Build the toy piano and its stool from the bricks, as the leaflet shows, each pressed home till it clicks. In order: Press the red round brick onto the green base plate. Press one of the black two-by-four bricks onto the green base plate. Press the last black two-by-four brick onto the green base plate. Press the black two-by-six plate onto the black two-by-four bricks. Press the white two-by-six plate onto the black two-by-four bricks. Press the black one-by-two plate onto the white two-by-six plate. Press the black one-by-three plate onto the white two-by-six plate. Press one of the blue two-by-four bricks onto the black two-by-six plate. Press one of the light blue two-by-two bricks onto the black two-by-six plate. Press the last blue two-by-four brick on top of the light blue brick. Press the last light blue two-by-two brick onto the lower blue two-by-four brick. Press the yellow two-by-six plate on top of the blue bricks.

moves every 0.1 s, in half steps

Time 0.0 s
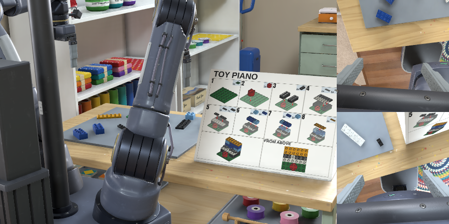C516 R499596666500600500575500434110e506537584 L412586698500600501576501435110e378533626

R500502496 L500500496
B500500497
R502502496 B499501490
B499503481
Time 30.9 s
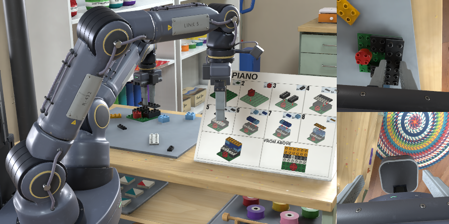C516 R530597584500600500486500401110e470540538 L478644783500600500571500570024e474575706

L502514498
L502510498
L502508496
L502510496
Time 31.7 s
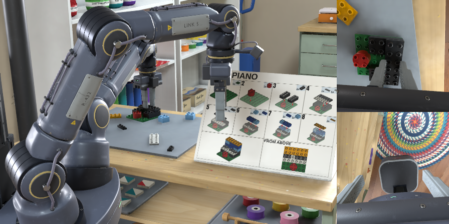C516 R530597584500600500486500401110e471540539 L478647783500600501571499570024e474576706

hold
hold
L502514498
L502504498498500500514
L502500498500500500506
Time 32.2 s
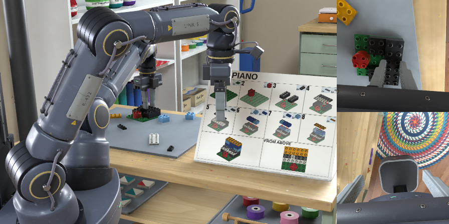C516 R530597584500600500486500401110e471540539 L478648783500600500571500570024e474576706

hold
hold
hold
hold
L502498498
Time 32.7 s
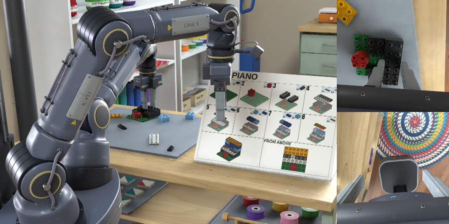C516 R530596584500600500486500401110e470540538 L478648783500600500571499570030e474576706

L502486498
L502474494500504502540
L503476470500526502540
L507486440500552500540
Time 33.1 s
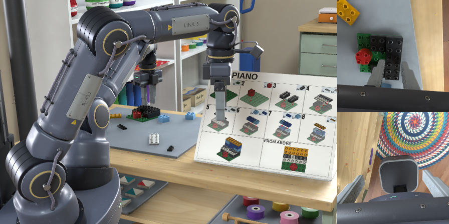C516 R530596585500600500486500401110e470540538 L478644781500600500576500565030e475572703

L510492416500570500540
L510494406500580500540
L508496404498582502540
L508498402498584502531
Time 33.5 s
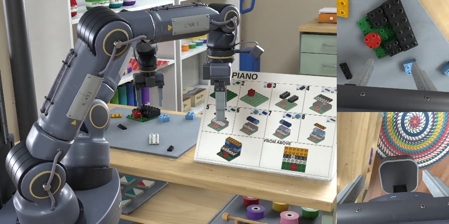C516 R530597584500600500486500401110e470540538 L479642763500600500599500515078e472555690

L508500404500584502500
L510502402500584500500
L511504400498584500500
L510506404498582502500
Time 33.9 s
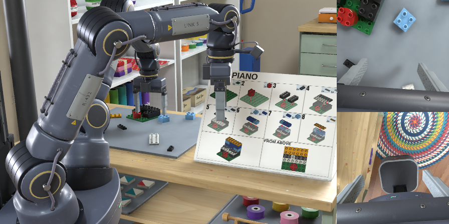C516 R530597584500600500486500401110e471540539 L481642743501600500589500455094e463543679

L510508404500582502500
L508510404500582500500
L508512404500582500500
L510514404498582502500
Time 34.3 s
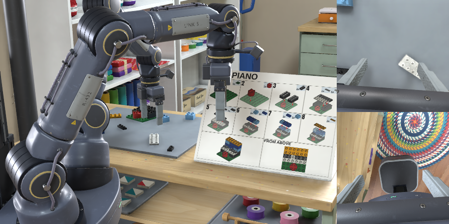C516 R530597584500600500486500401110e471540539 L482644723501600501547500411094e454536671

L510514416498576502500
L507516432500564500500
L506520454500540500500
L503520476
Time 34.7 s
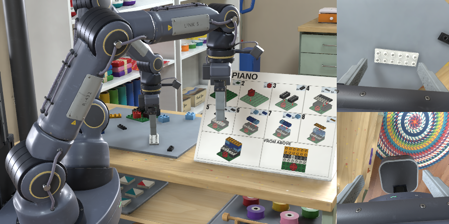C516 R530597584500600500486500401110e471540539 L483647709500600501504501400094e449534668

L502514490
L502506496
hold
L502500498500500500500
hold
L502504498
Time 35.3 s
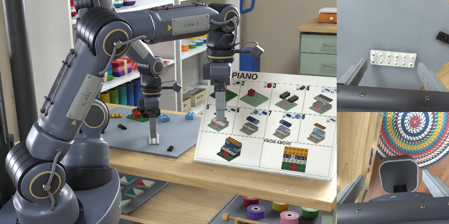C516 R530597584500600500486500401110e471540539 L483649707500600500502500400094e450535668

L504516498
L506526498
L504526498
L502522498
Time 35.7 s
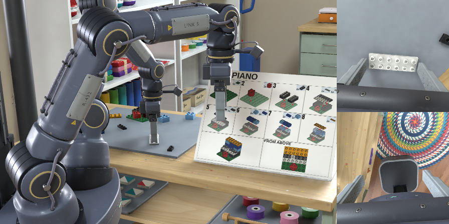C516 R530597584500600500486500401110e471540539 L484653707500600500502500400094e453536670

L502514498
L502506498
hold
L502502498500500500460
L502502498500500500460
L502502498500500500460
hold
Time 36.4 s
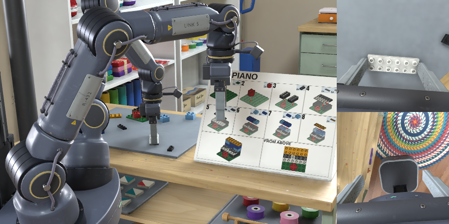C516 R530597584500600500486500401110e471540539 L484654707500600500502500400094e454536671

hold
hold
L502504498500500502460
L502504498500500502490
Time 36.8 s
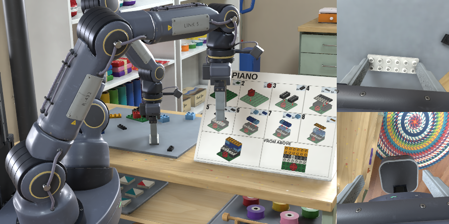C516 R530597584500600500486500401110e471540539 L484654707500600500502500400088e454536671

L502504498500500500490
L502504498500500500490
hold
hold
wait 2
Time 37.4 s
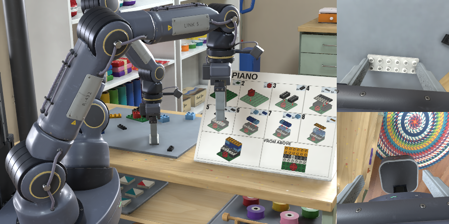C516 R530597584500600500486500401110e471540539 L484654707500600500502500400088e454536671

L502476498
L500450502
L497452532500490500500
L491472568500478500500
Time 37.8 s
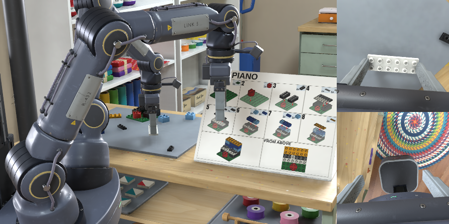C516 R530596584500600500486500401110e471540539 L483646712500600500507500400088e449535668

L486482597500468500500
L481482611500464500500
L481482615502464500500
L481484617502464500500
